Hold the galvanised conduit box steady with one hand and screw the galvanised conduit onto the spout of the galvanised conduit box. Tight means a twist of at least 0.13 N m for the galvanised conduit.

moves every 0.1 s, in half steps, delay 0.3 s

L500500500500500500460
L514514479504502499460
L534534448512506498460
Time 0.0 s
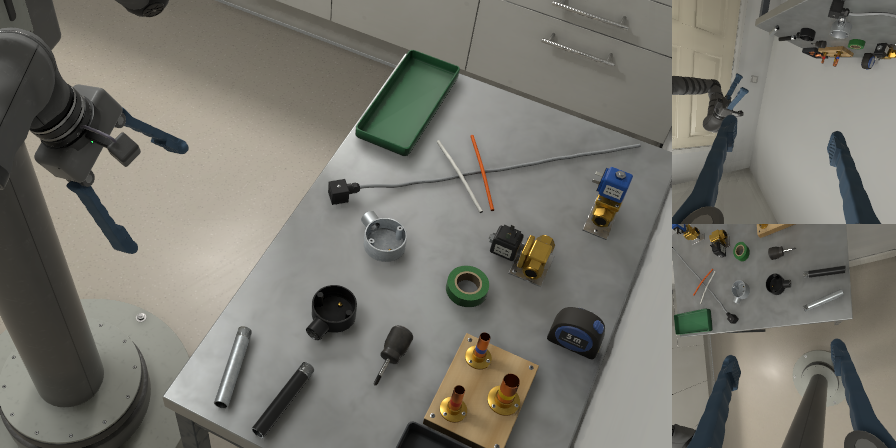C552 R450715426541590514462531413124e391688347 L486709531510507401599506511124e421764590

L554554415518510498461
L563564399522512497500e561482489
L566570394524512497500e568480484
L567570392525512495500e573478479
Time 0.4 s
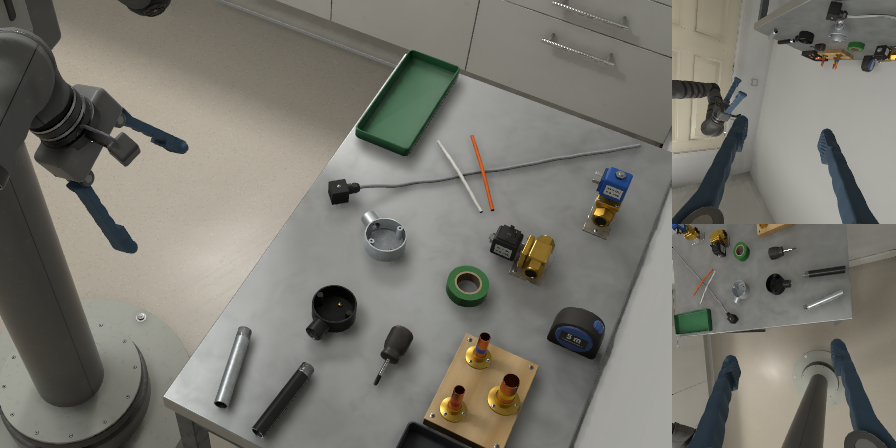C552 R450715426541590513462531413124e391688347 L491715522506513401600505507084e424763590

L567574392527510494500e577474476
L566574392529512494500e579470469
L564576393529512494500
L564578395529512494500
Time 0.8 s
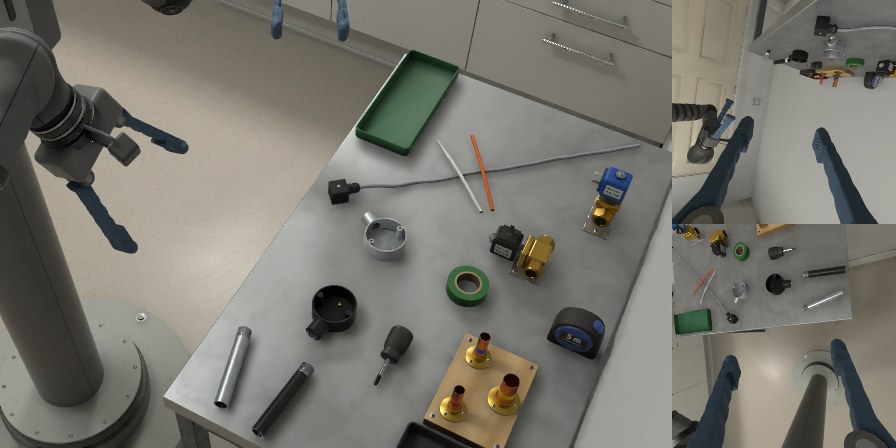C552 R450715426541590513462530413124e391688347 L501726505499526403600502500081e436760586

L564580395530512496500
L562580395532514495500
L560582396534514495500e585456429
L558584396535516493500e583454417
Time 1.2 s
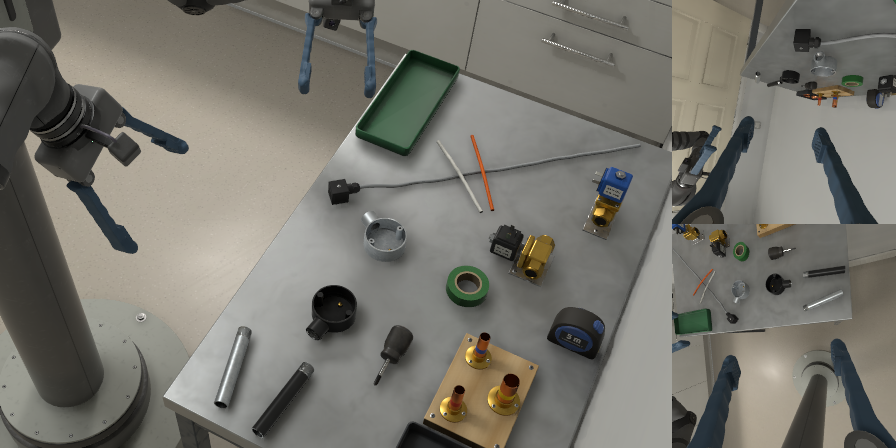C552 R450715426541590513462530413124e391688347 L510737490494539408600500493081e449754580

L556586396537516492500
L555588399537516492500
L550588404539516492500
L543586411539516492500
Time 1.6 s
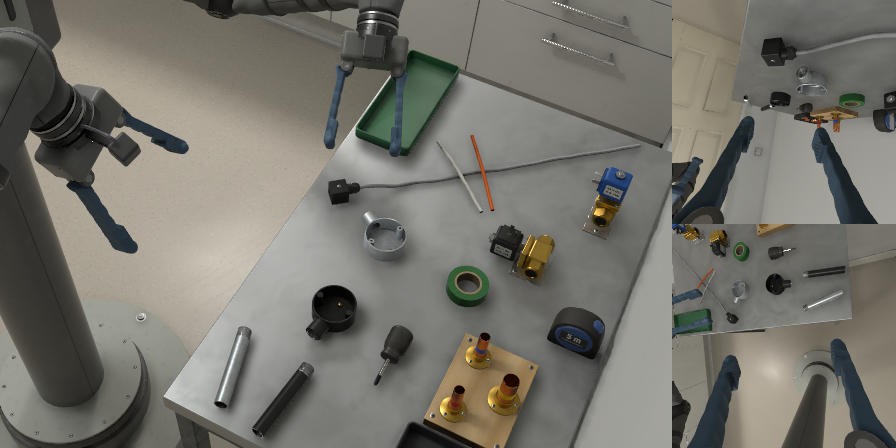C552 R450715426541590513462530413124e391688347 L520752470486558420598499482081e463747567

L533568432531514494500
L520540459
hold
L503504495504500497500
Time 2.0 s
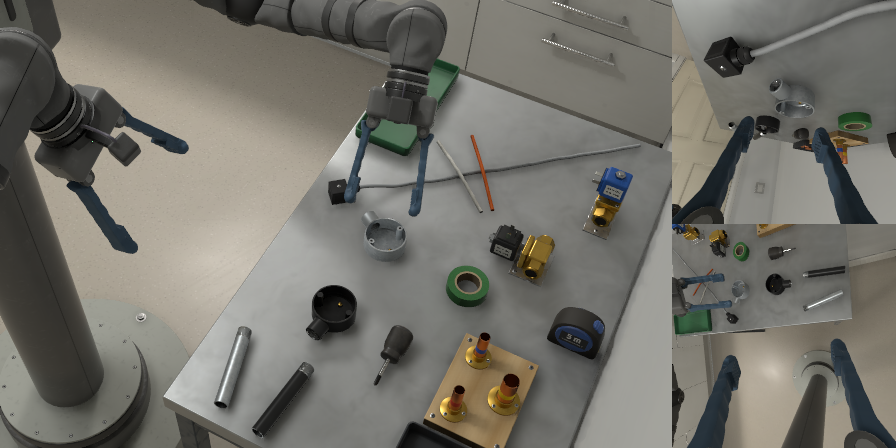C552 R450715426541590513462530413124e391688347 L526764458481572433596500473081e474736551

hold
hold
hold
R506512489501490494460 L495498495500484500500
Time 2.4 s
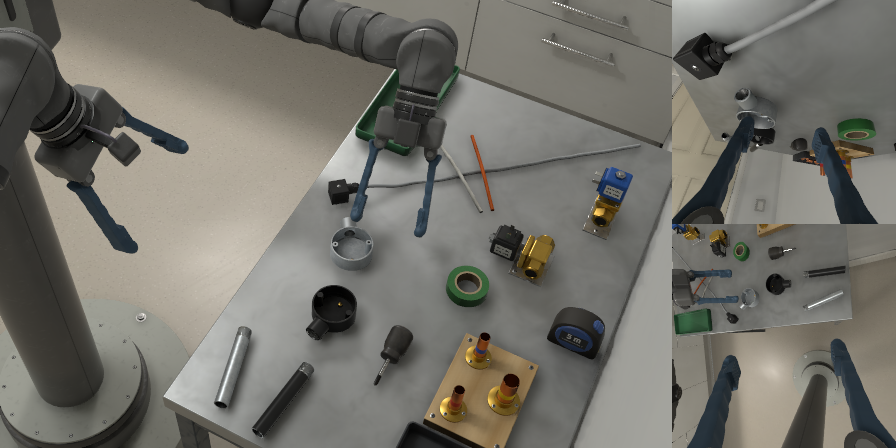C552 R450715426541590514462531413124e391688347 L528767456481574436596500472081e475734548

R514524479500480490460 L490496492500468500500e471546516
R518534470501474485460 L486494491502456500500e459560521
R522538467501470484500 L485494489502450500500e459558519
R522538469501470484460 L488494490502450500500e466542525
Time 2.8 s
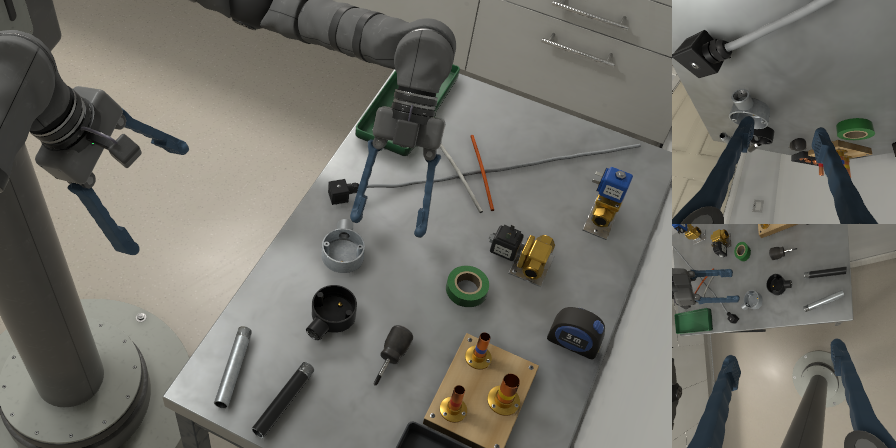C552 R452717424543589516469532411119e388690346 L527766455488575435598500482081e473737549

R522538469501470484460 L488492490502450500500e476526534
R520538469503470483461 L486492493502450500500e487510537
R520538469503470483500 L486494493502450500500e494500538
R518538470502470481500 L486494491500450502500e501492535
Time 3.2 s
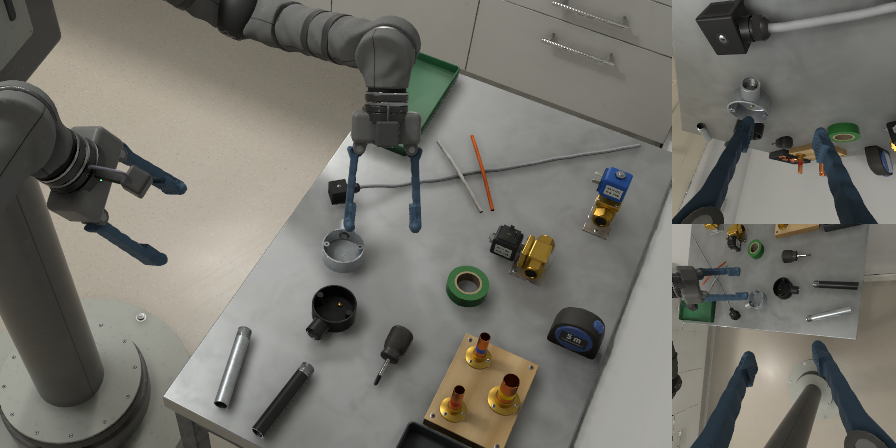C552 R455722419547585523485534407052e376696343 L525765454504576435600500506081e468745553

R519536474500470482500 L488496492500450502500e506484529
R519536474500470482500 L488494492500450502500e513478522
R519536474503470483500 L489494494500450500500e518472517
R519536476503470483500 L489494494500450500500e525462511
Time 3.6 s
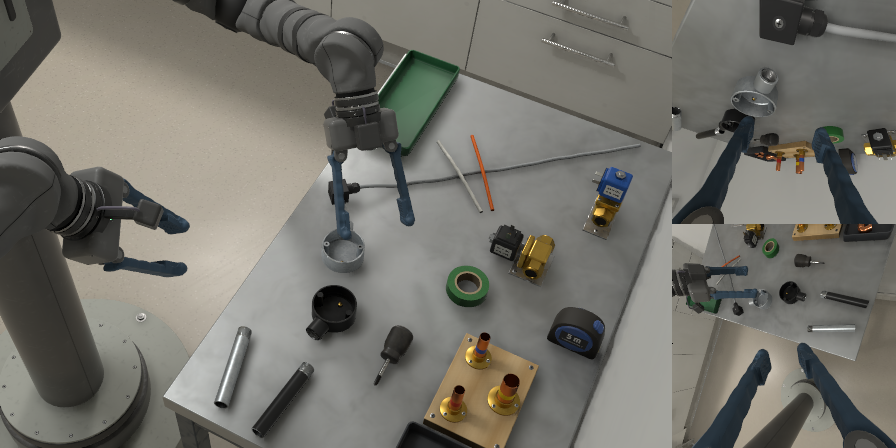C552 R458729414550580533504535407038e365700341 L523764452522576439594500534081e467744558

R517536476503470483500 L489496494500450500500e544428515
R518536478501470484500 L491494494500450500500e564384513
R516536478501472484500 L491496496500450500500e577346505
R516536478501470484500 L492498500498448502500e574326485
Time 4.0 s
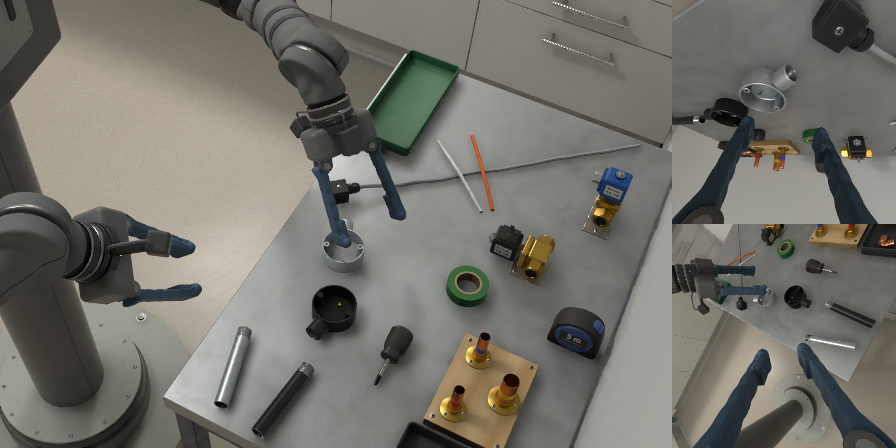C552 R461734411551575542524535409038e358702341 L521763451538576448581499559081e471738561

R514534481503470483500 L493500504498448502500e563328460
R514534481503470483500 L493500504498448502500e549344439
R515534483503470483500 L493502504500448502500e533370424
R515534483501470484500 L495500503500448502500e521398416
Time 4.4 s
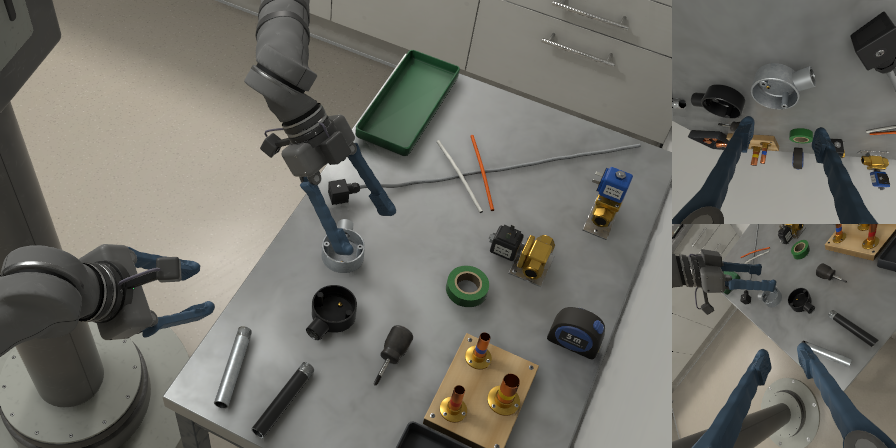C552 R463740407549570551542532415038e355704341 L519763450552576460561500579081e483713559

R513534485501470484500 L492500502502450502500e512416410
R513534485501470484500 L492500502502450500500e505426407
R511534485501470484500 L492500500502450500500e498430402
R512534487500470482500 L492500500500448498500e491432400
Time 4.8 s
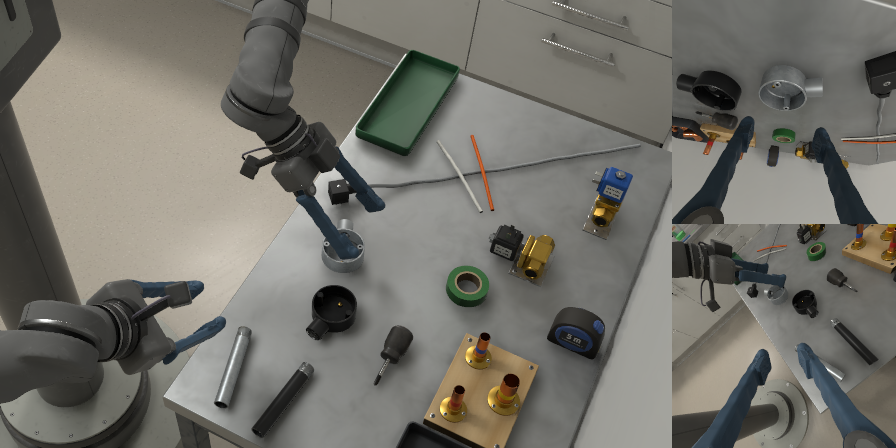C552 R466746404546565561560528425038e356707342 L518763450561576478533500594081e487694547

R512534487500470482500 L492500500499450496500e485434397
R512532487501470484500 L492500502501450494500e478440396
R512532489501470484500 L494500501501450494500e472446395
R511532492501470484500 L494500501503450493500e469458398
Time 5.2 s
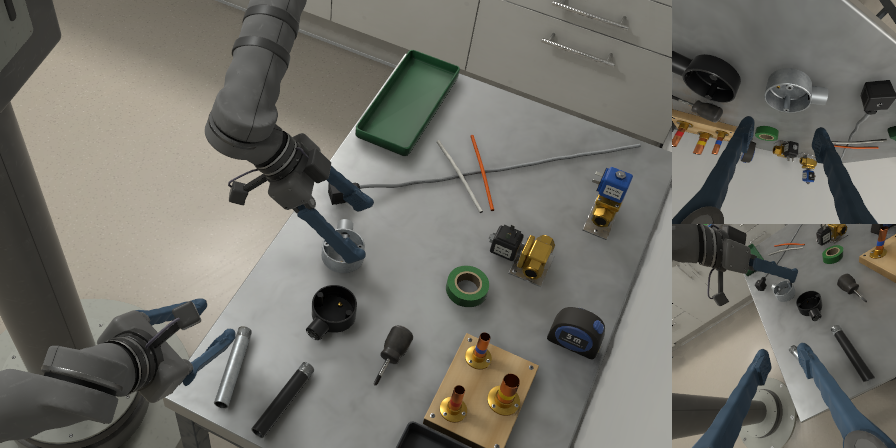C552 R468752402541560569575521437038e358712343 L516763450566575496505501600081e487683531

R509532492501470484500 L494500501501450494500e468478406
R509532492503470483500 L492502502503450493500
R509532492501470484500 L492504502503450493500
R509532494501470484500 L492504502503450495500
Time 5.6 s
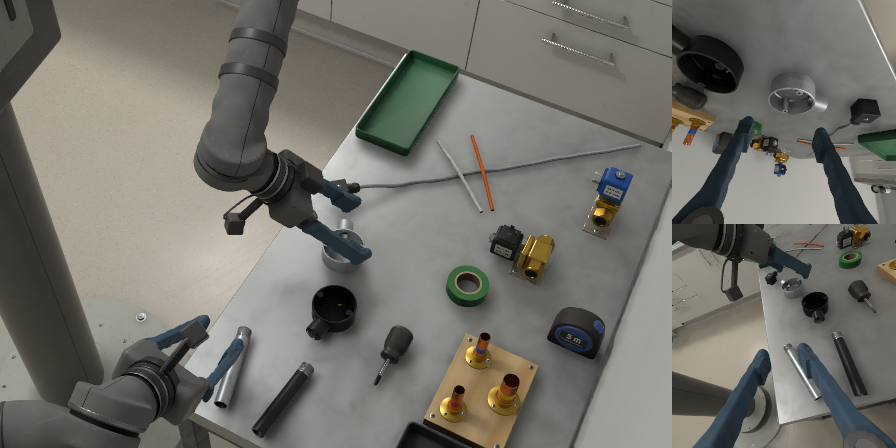C552 R469756400535557575585515449038e364716345 L516763450567573513481500598081e482676515

R509532494501470484500 L494504501503450493500
R509532496501470484500 L493504504503450495500
R507530496501470485500 L492504502503450495500
R506522499500478490500 L494504501503450495500
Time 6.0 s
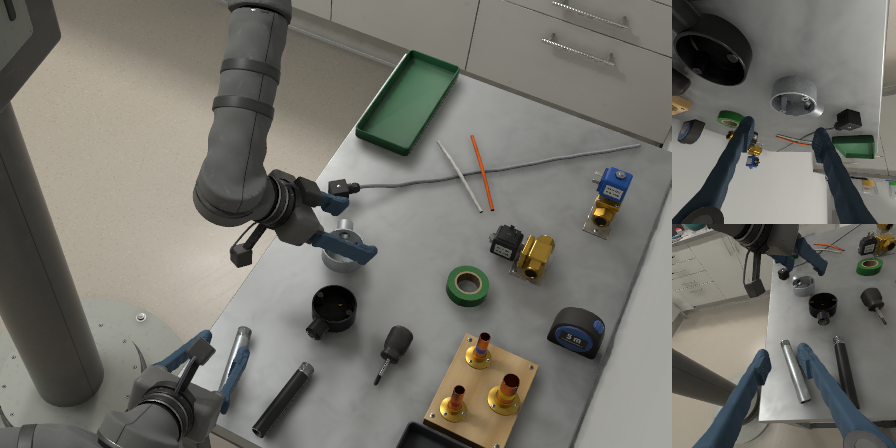C552 R471762399527554580593507465038e370720347 L515764451563570533454500589081e477678503

L494506501505450495500
L494506501505450495500e459548439
L494506501505452495500
L495506503505452495500
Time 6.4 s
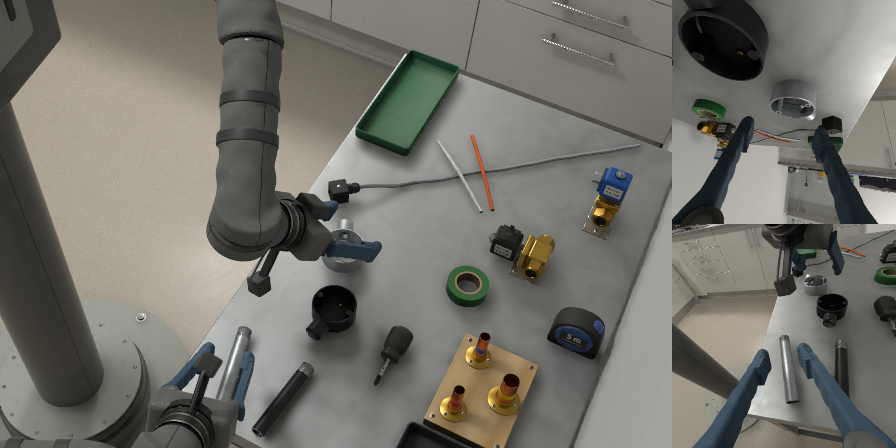C552 R472766399519551584597501477038e377722349 L514765451553568551431500572081e471683493

L495506503505454495500
L494504501504466497500
hold
hold
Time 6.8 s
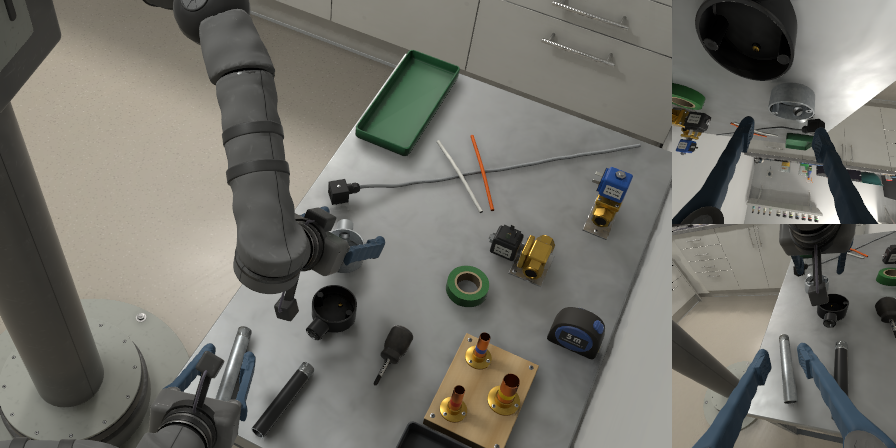C552 R472766399519552583598500478038e377722349 L513766452538565566414500550081e463692482

hold
hold
hold
R502520510 L502518510500504500500
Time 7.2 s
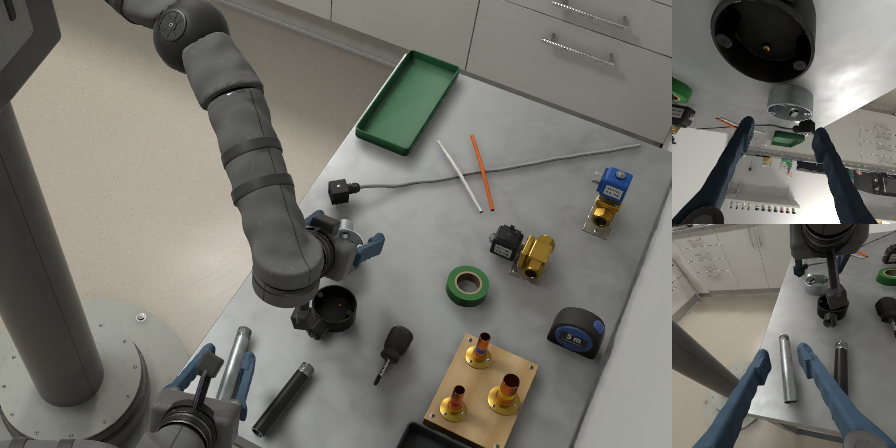C552 R472766399519552583598500478038e377722349 L512766452533564569410500543081e459696479

R504540520 L504538518500508500500
R505550525 L505550524
R505546524 L504546522
R504536518 L503536516500502500500
R503528514 L504528511
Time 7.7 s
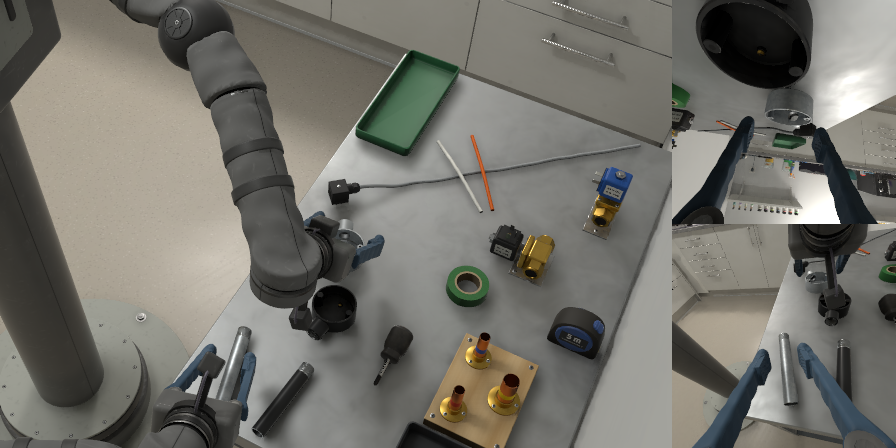C552 R472770401518552584598501478038e378724350 L513770454535564568411500546081e461697481

R502518510 L504518507
R501508504
hold
R500500500500500500462 L500500500500500500460
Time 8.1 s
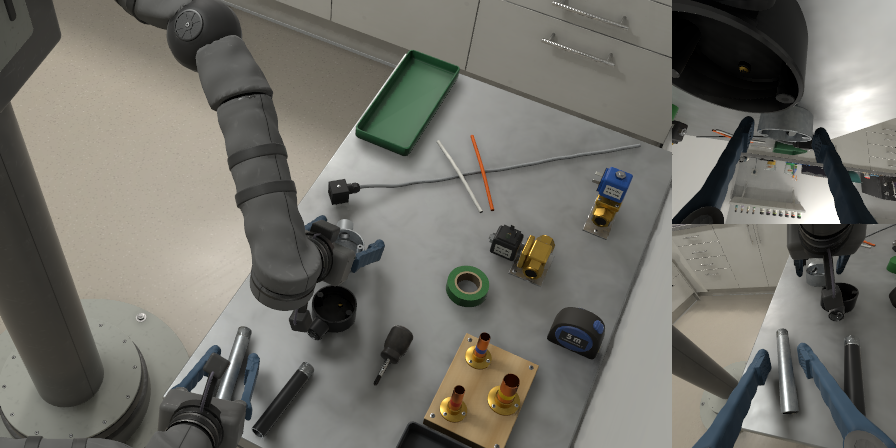C552 R473776404519552584598501478038e379727352 L514776456535564568411500546081e462700483

L500500500500500500460
L500500500500500500460
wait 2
L500500500500500500460
L500500500500500500490
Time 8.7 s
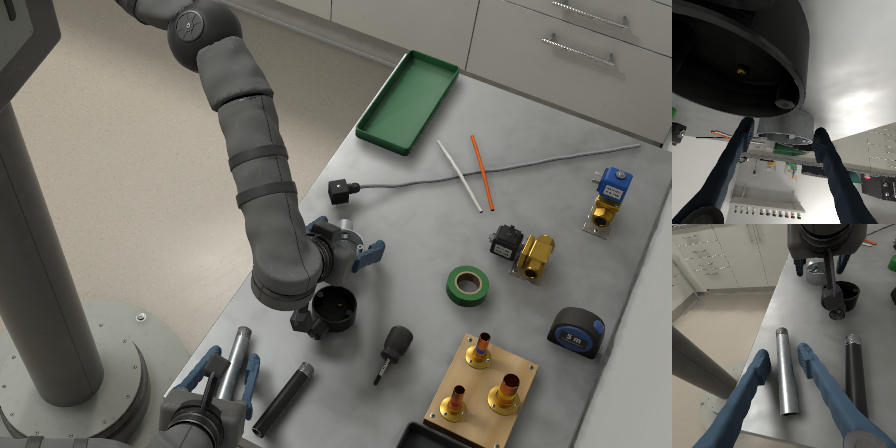C552 R473776404519552584598500478024e379727352 L514776456536564568411500546068e463700483

L500500500500500500490
L500500500500500500490
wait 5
R500496500 L500480500500504500500
R500492500 L500462500498508500500
R500486500 L504452497496520503500
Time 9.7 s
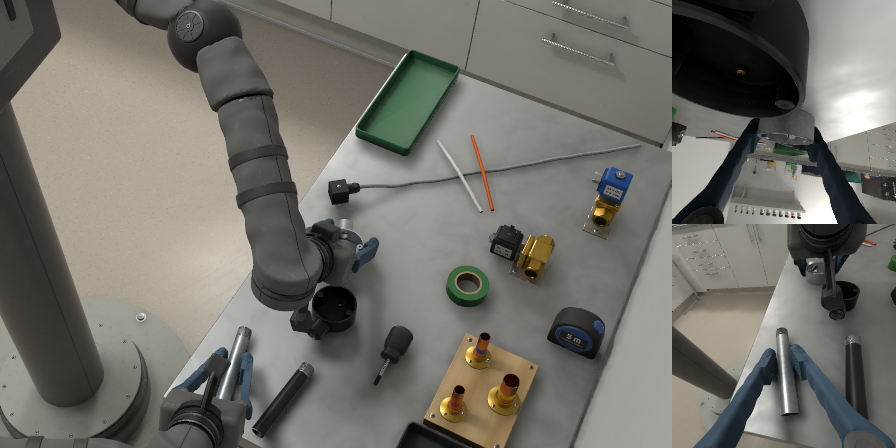C552 R473776404519552583598500478018e379727352 L514776456536564568411500546059e463700483

R500484500 L505458497495532507500
R500484500 L505466495496542511500
R500484500 L505470493496548511500
R500482500 L505472493497548513500
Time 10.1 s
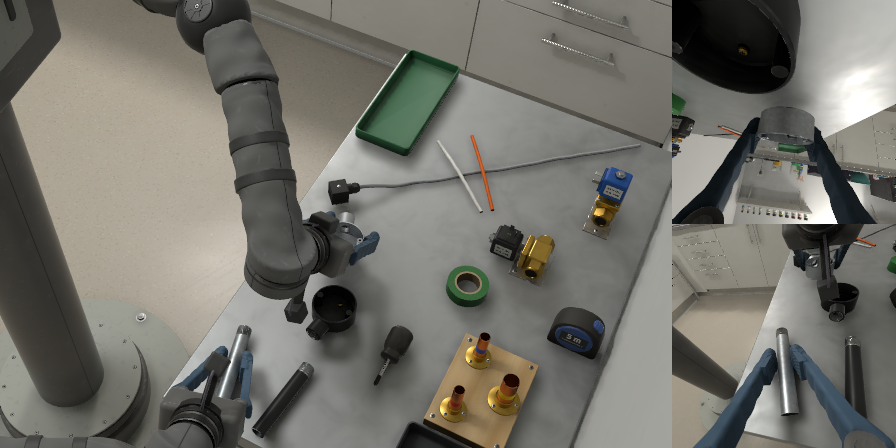C552 R473774404519552583598500478018e378727352 L514770456541565563416500555059e467692488

R502482502 L504472491497548513500
R502480502 L504474491499548515500
R502480502 L502474491501548514500
R502478502 L502476491503548514500
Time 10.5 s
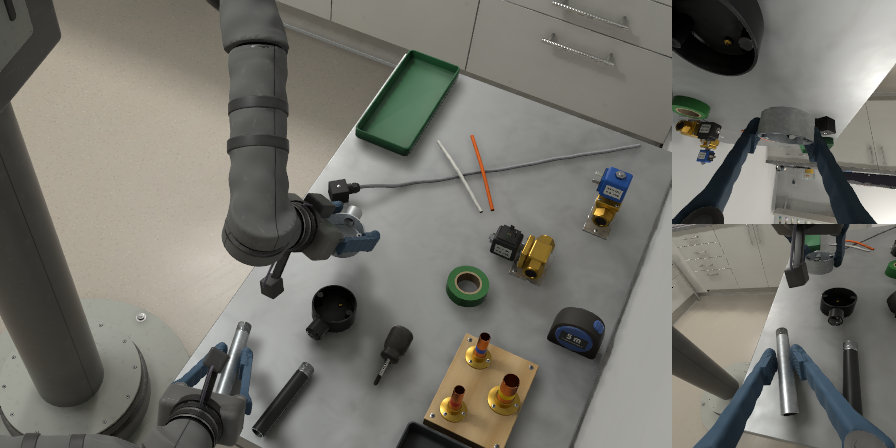C552 R473772404519552583597500478018e378725351 L515765455552570549434496575059e474682497

R502478502 L500476492503548516500
R502476502 L500476490503548516500
R502474502 L498478490505548513500
R502472502 L498478490505548513500
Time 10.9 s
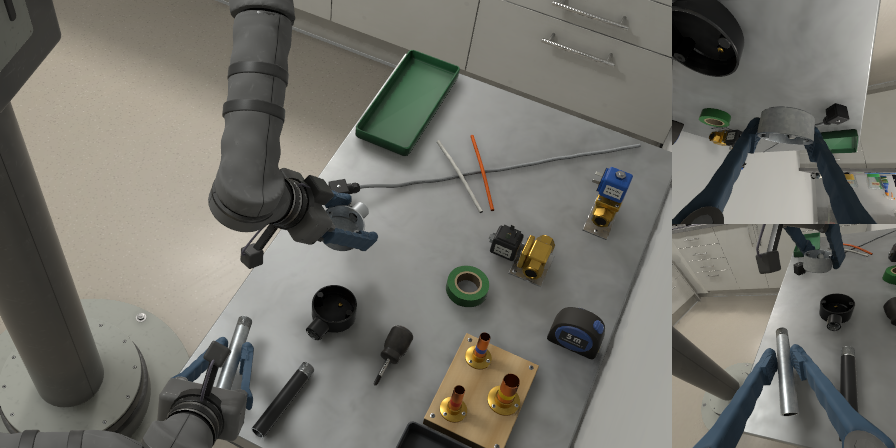C552 R473768404519552583598500478018e378724351 L515761453558574533461490591059e478676506

R504470501 L496480491507548513500
R505470503 L496480491508548511500
R507468503 L496480491508548511500
R507468503 L494480491510550510500
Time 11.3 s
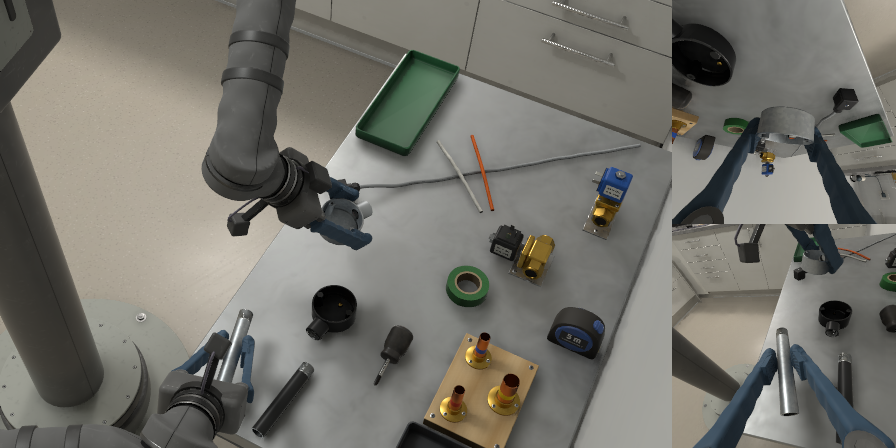C552 R474764404519552583598500478018e378723350 L515758452560577521484486598059e481672514

R509468504 L494480491510550508500
R507470505500502500500 L492480491512550508500
R509470506 L492482489511548506500
R509470506 L492482489511548506500
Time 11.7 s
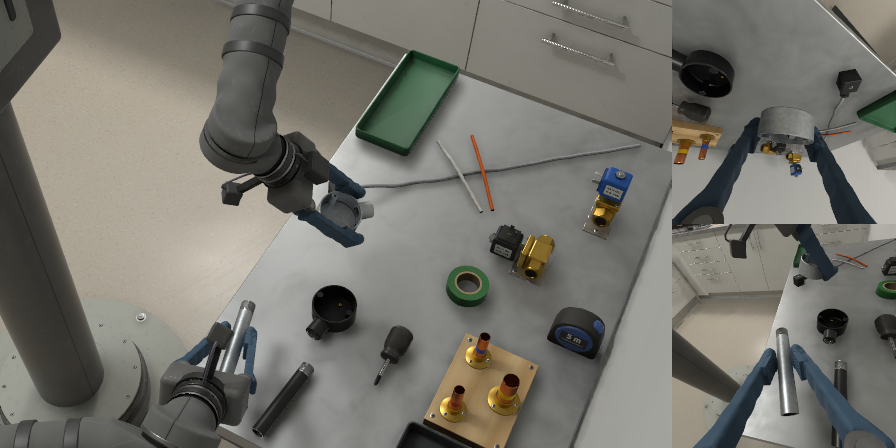C552 R475759405519552583598500478018e379721349 L514755451560580508513480597059e482668521

R509470506 L490482490511548504500
R510470508 L490484492513548503500
R512470508 L488484492513550501500
R512472510 L488484492514550499500
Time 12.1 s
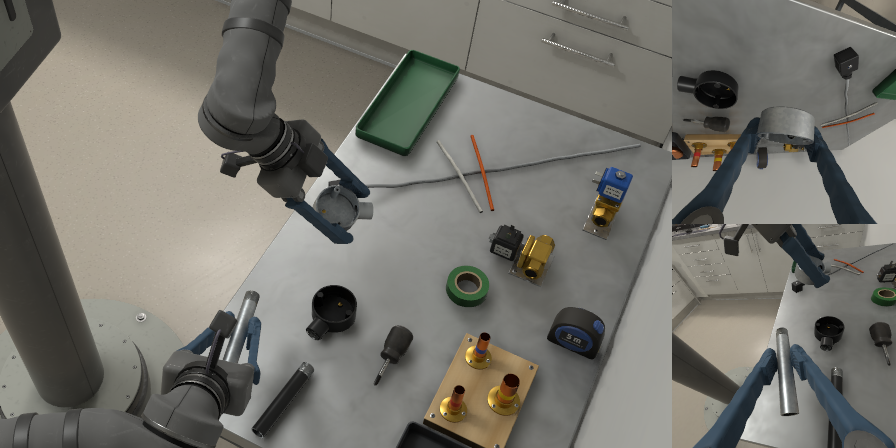C552 R477754406519552583597500477018e380720349 L513752449558581497539475589059e483665526

R514472509 L489484494512550498500
R513474512 L487486495513548495500
R515474513500502500500 L487486495513548495500
R515474515 L486486493513548493500
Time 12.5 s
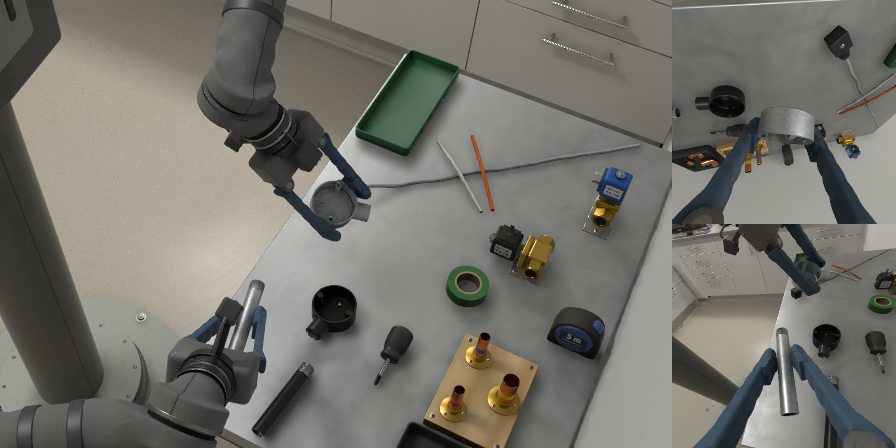C552 R478749407519552583597500477018e382718349 L511750448556582487562469572059e483662532

R515476515 L484486493511548494500
R515476515 L485488495511548492500
R514478518 L483488497510548490500
R514480520 L483488497510548488500
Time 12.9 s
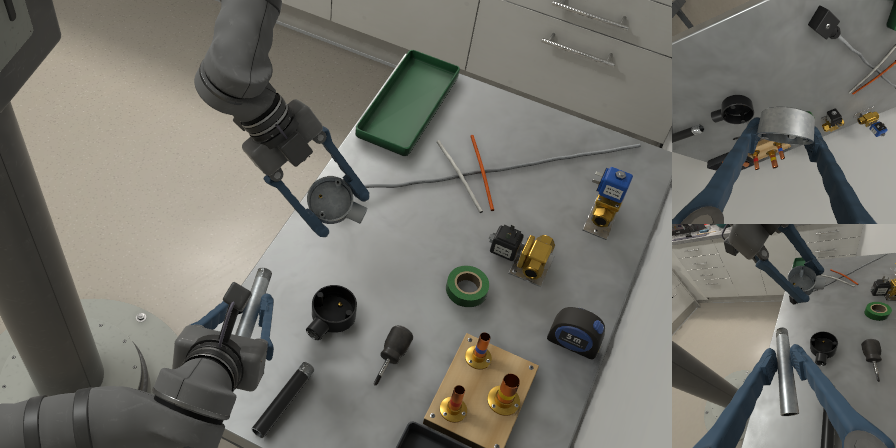C552 R481745409520552583597500476018e385717350 L509748447555581478577462551059e483660536

R514482520 L483490497510548488500
R514484520500502500500 L483490495509548486500
R514486520 L483490495509548486500
R512488520 L483490497507548484500
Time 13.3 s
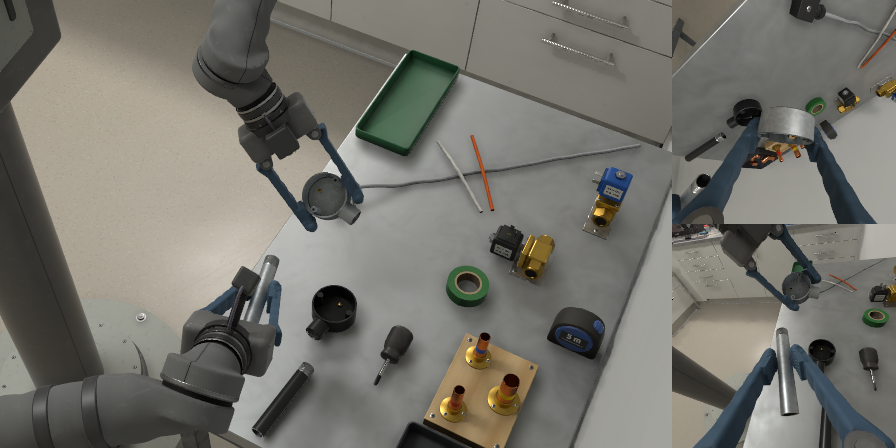C552 R484742413520552583597500476018e388717351 L506746446552579466585453523059e483658542

R510490520 L484490499507548482500
R510492518 L482492500505546483500
R508492517 L482492500504546481500
R507494515 L482492500502546481500e496498538
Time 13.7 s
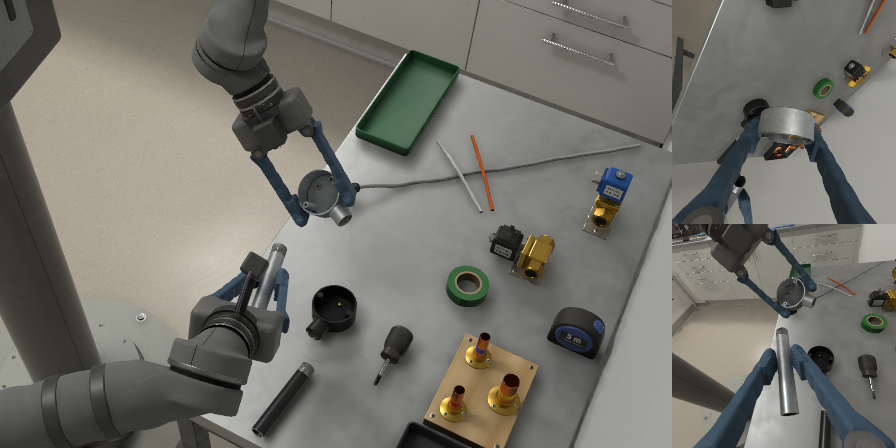C552 R486740415521552583597501475018e390717352 L503744446549576457584446501059e482657547

R508496517 L482492500500546480500e496500540
R507496515 L482492500500546480500e498512547
R505498515 L480494500500546480500e504534556
R505498513 L482496502497546478500e506556568
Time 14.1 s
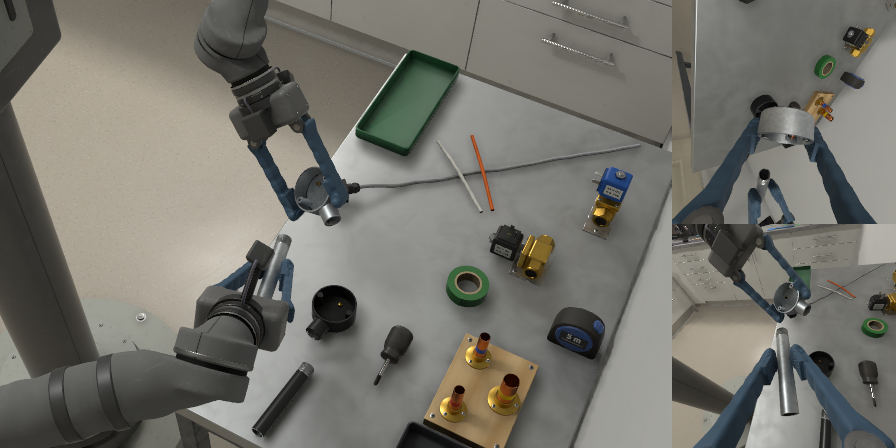C552 R487739418521552583597501475018e391717352 L500743445545571446575437479059e482657553

R505498513 L482496502496546478500e505568573
R505498513 L482496502493546477500e501574575
R504498511 L482496504491544477500e497574572
R502500512 L482496504491544477500e494572569
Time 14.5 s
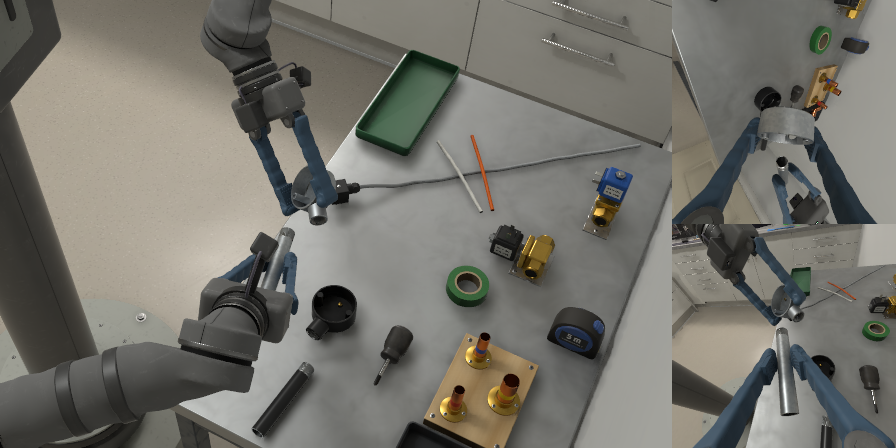C552 R488739421521552583597501475018e393717353 L497742446536565433557428460059e483663563

R502500510 L482496504490542480500e490566561
R502500508 L486498503493530485500
L492498502494518491500
L498498500
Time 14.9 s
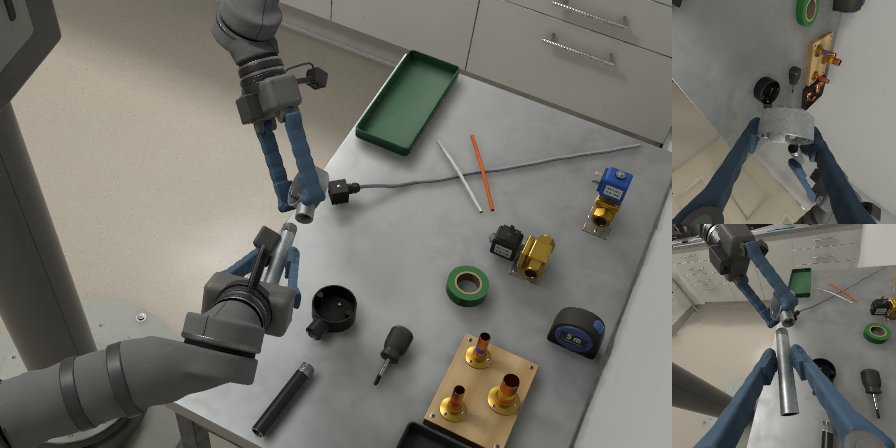C552 R489739422521552583597500475018e394717354 L494742446527558424539421453059e482675574

hold
hold
hold
R504500509
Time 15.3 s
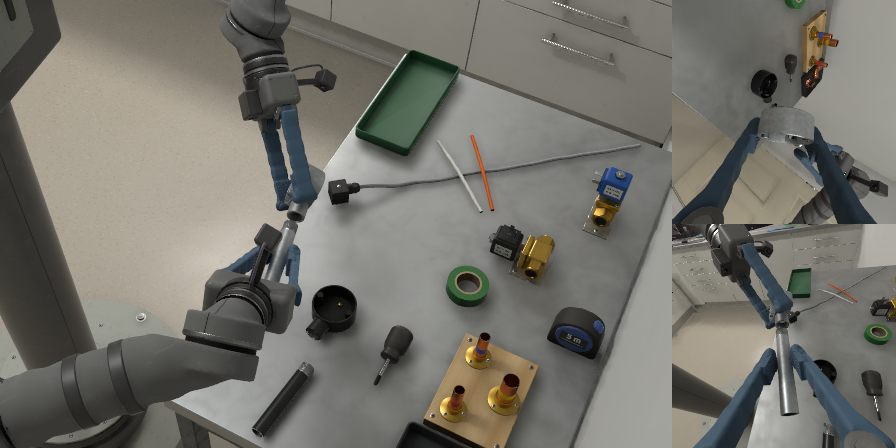C552 R489739423521552583597501475018e394717354 L493742446523555420532418452059e481678577

R508502517
R508502521
R508500519
R505500515
R505500513
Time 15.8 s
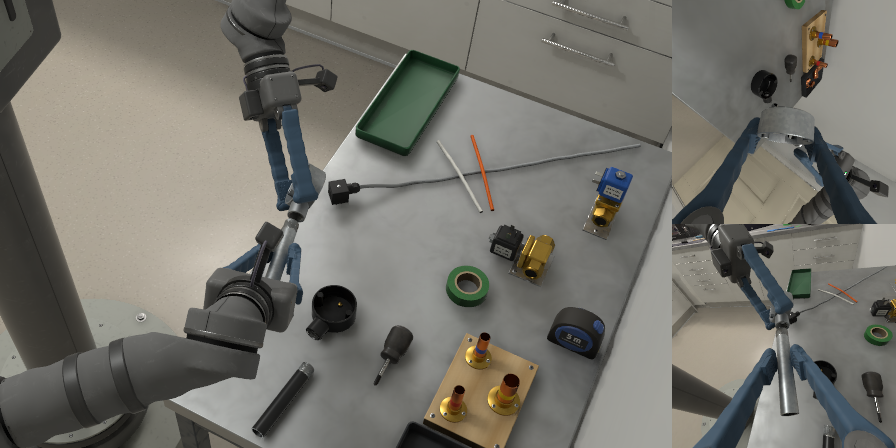C552 R489739424521552583597501475018e395718355 L494742446523555420532418452059e481678577

hold
R501500504
hold
hold
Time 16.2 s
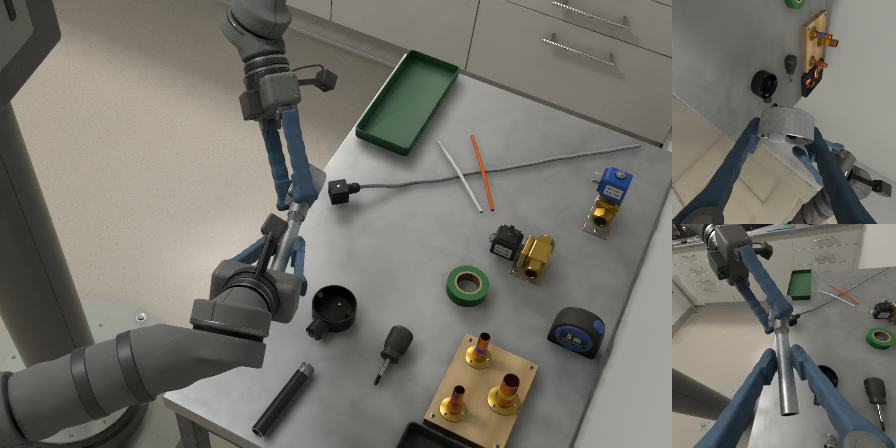C552 R490739427521552583597501475018e396718355 L494742446523555420532418452059e481678577

R498498502519500494500
R498496500541500490500
R498496498556500486500
R499496496562500485500
R499496496564502485500
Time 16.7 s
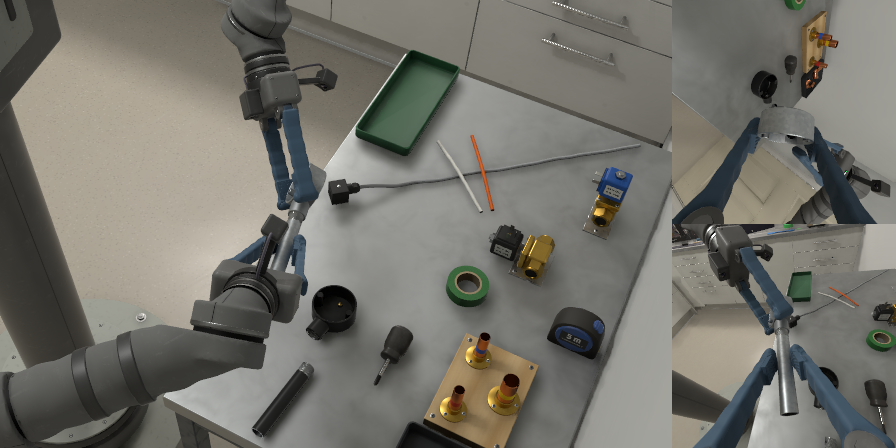C552 R490739427522545586597500475018e395721356 L494742446523556420532418452059e481678577

R499496496564502493500
R503498495556506533500
R505498497545506580500
R508500498539504619500
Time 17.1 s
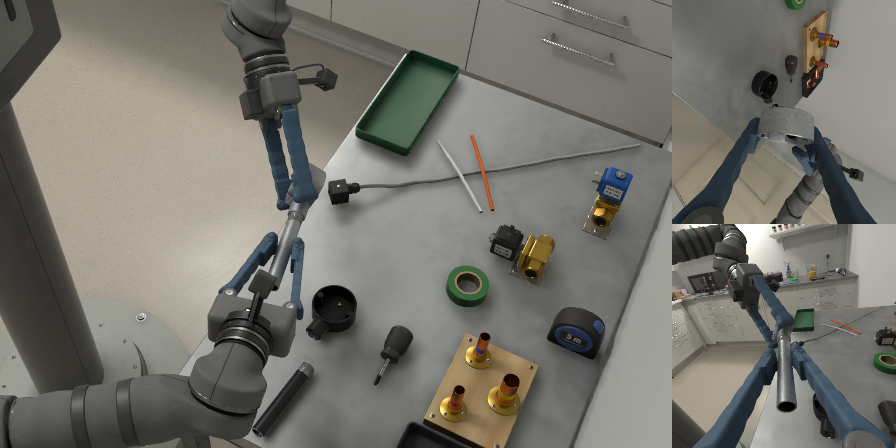C552 R490738426524511596597501475018e391734361 L494742446523556421532418452059e481677577

R508504498534502636500
R508506498535500640500
R508506498534500642500
R504508499534500642500
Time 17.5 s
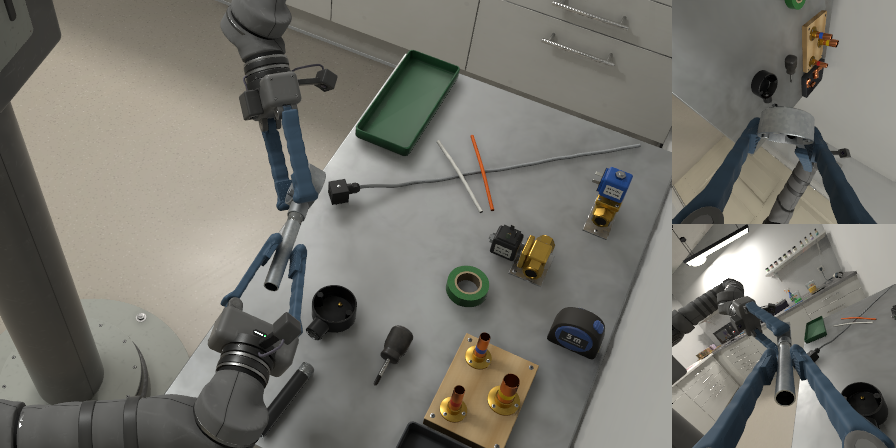C552 R491738426525500597575563481018e391736362 L493742446523556420532418452059e481678577

R502508500534500642500
R500510500534500642500
R498510500534500642500
R498508500534500642500
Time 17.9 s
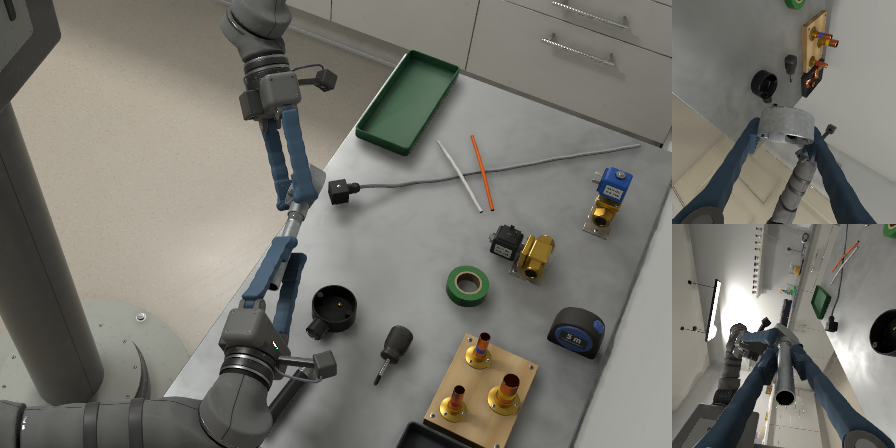C552 R492740425525500597506600499018e392732360 L494742446523556420532418452059e481678577

R496508501534500642500e503470485
R494506501533498640500e503466483
R492506502533498640500
R492504502534498642500
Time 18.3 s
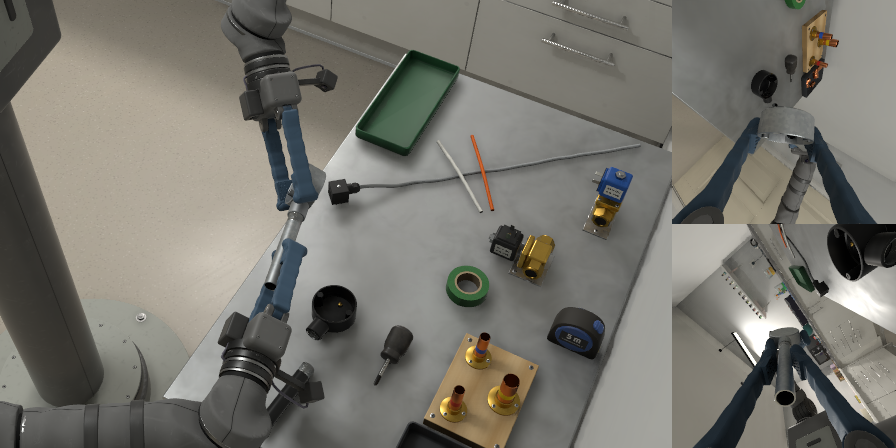C552 R492741426526500597441579516018e393729358 L494742446523555420532418452059e481678577

R490502502534498642500
R490500502534498642500
R490498502534498642500
R492496502536498642500
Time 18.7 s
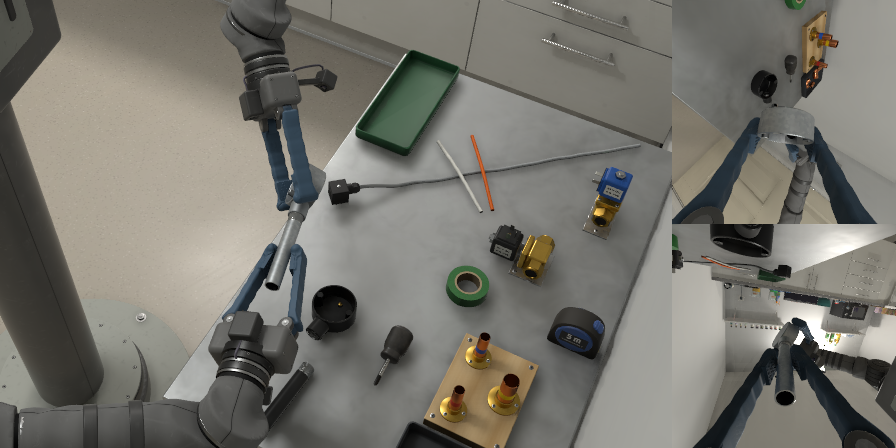C552 R490742426525500597403500525018e393724356 L494742446524555420532418453059e481678577

R492494502536500642500
R494492499536500642500
R494490499534500642500
R496490501536498642500
